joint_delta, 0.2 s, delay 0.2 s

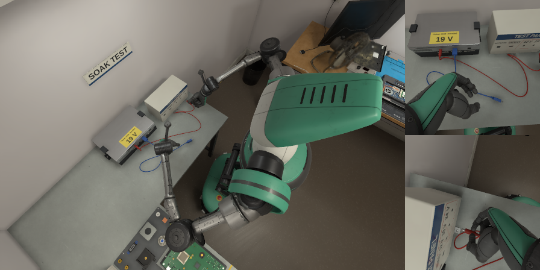R joints 83 71 -106 116 -120 42 3, 491 -223 61, 63 62 -46, -16 -48 -86, 0, tips 17 35 106, 19 55 108, 7 45 62, -10 43 56, -22 42 51. L joints 61 48 -67 111 70 -72 73, 435 66 113, -42 -45 -79, -87 -4 49, 19, tips 15 -30 124, 24 -64 125, 6 -64 126, -10 -40 66, -21 -39 59. Torso joints 284. Base. Camera 196 362 1059, 12 -39 -91, -92 -38 4

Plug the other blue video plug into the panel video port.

R500500500500500500500501t501505498i501495497m500500500r500500500l501500501 L448510475532441656270499t501500500i500499500m500500500r500500499l499500500 B500500500
